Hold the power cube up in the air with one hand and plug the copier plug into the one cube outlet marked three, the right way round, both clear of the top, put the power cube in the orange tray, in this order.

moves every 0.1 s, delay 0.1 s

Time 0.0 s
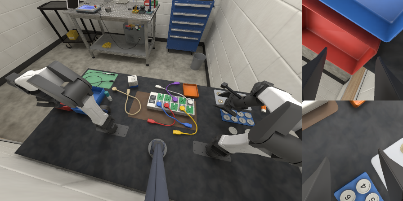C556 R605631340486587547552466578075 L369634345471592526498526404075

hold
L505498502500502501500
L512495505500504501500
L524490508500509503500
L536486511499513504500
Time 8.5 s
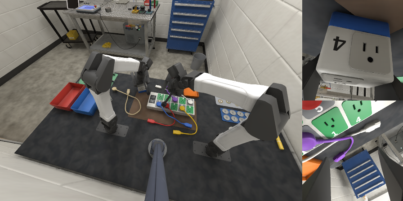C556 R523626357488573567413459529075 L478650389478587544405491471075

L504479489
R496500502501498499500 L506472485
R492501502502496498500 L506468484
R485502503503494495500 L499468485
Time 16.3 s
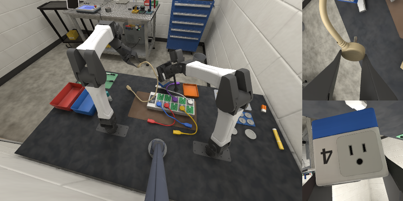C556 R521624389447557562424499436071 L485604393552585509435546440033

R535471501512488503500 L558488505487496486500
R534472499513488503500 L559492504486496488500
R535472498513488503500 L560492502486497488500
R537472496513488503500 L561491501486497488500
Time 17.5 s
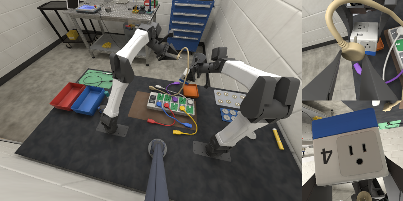C556 R558614383425543551450514414071 L541602392576560477455525414033

hold
hold
L504487501503500495500
R498481503508498501500 L504486501
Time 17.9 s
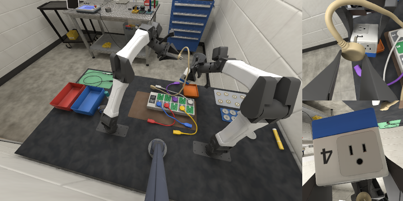C556 R558614383425543550450514414071 L541604393576561476454523414033

R500478505510497500500 L505489500503500497500
R500475507512496499500 L507496499502500499500
R501472508514496499500 L509503497502499500500
R502470509515496498500 L511507497502498500500
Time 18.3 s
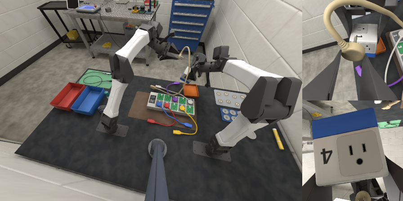C556 R559611385425542552452520415071 L543607393574562476454522414033

R502469510516496498500 L511512493501498502500
R502468511516496498500 L511522494498499504500
R502468510515497499500 L508523493496499505500
R501469509514497500500 L506516493497500504500
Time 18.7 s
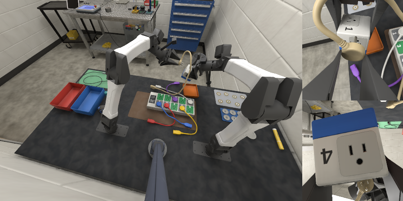C556 R560608386425539553456530416071 L545610392574565481457523413033

hold
R499474507
hold
hold
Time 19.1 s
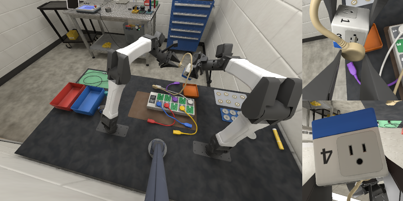C556 R561608387425538553456531416071 L546611392573566482457523413033

hold
hold
hold
L503512494
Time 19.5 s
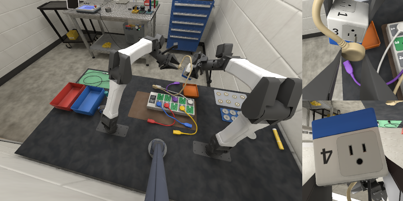C556 R561608387425538553456531416071 L546611392573566482457523413033

hold
hold
hold
hold
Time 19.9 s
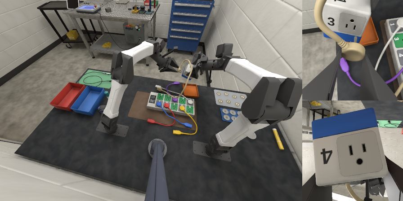C556 R561608387425538553456531416071 L546615392572566480457520412033

hold
hold
hold
hold
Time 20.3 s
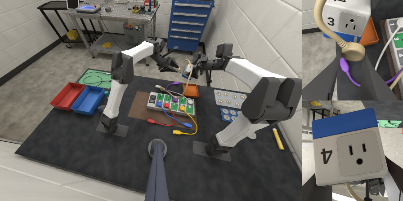C556 R561608387425538553456531416071 L546615392572566480457520412033

L504500495498502500500
L505505497497502502500
L506510500496502503500
L507512502496501503500
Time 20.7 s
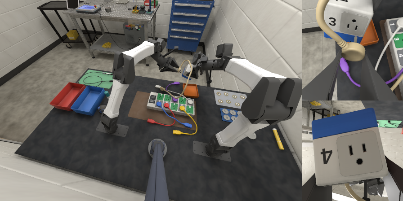C556 R561608387425538553456531416071 L547617392570568476455515412033

L510510500
L511507497
L508503498
hold
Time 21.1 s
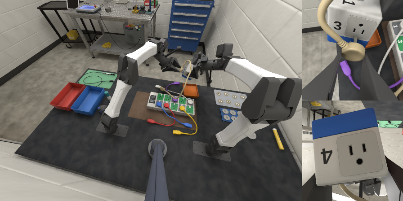C556 R561608387425539554456531416071 L549622392568569474455511411033

hold
hold
hold
hold
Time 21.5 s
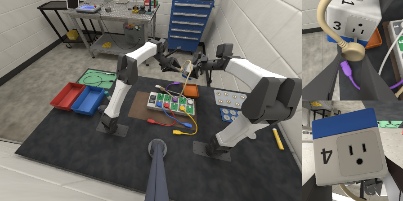C556 R561608387425539554456531416071 L549625392567569472455508411033

hold
hold
hold
R497475506510498501500 L504487497
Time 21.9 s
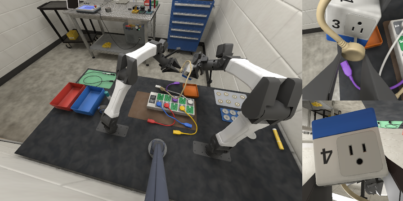C556 R561608387425539554456531416071 L549623392568569474455510411033

L504486495
L503482495
L504480495
L505489494
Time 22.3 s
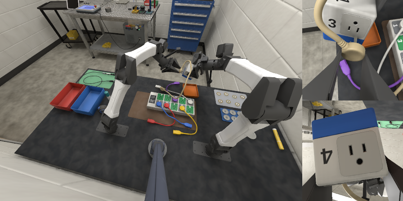C556 R561608387425539554456532416071 L549621392568569475456511411033

R497476505 L504488494
L503484494
L503483493
L503488493
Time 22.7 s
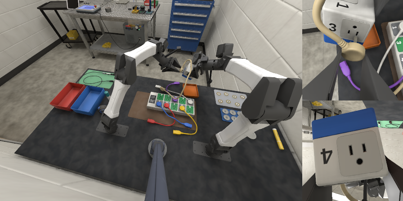C556 R561608387425539554456532416071 L550617391569569476456513411033

L503494493
L503492493
L503488493
L504485493
